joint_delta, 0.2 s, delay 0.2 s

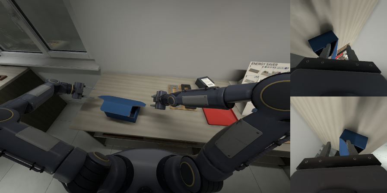R joints -3 21 13 125 -16 3 -66, 459 -52 974, 50 46 -73, -86 13 -50, 52. L joints 60 42 41 72 7 67 -150, 536 391 973, 35 -68 -64, 78 -18 60, 52. Torso joints 505. Base. Head 0 50. Camera 49 1 1514, 64 0 -77, 0 -100 0

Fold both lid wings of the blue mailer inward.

R345490349594538329493500 L500499499503499495501497 B500500500 E500500
